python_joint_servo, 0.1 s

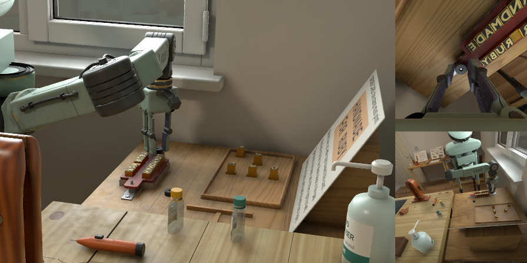R joints 44 110 -76 127 -66 89 141, 557 146 45, 0 0 -100, -84 -55 0, 30. Torso joints 574. Base. Camera 635 -1395 585, 1 95 -31, 100 0 4
arm.servo_j([0.769, 1.914, -1.324, 2.208, -1.154, 1.558, 2.469])
arm.gripper.move(0.030)
torso.move(0.574)
base.move(0.000, 0.000, 0.000)

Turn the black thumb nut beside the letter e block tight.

arm.servo_j([0.743, 1.820, -1.284, 2.210, -1.203, 1.644, 1.964])
torso.move(0.575)
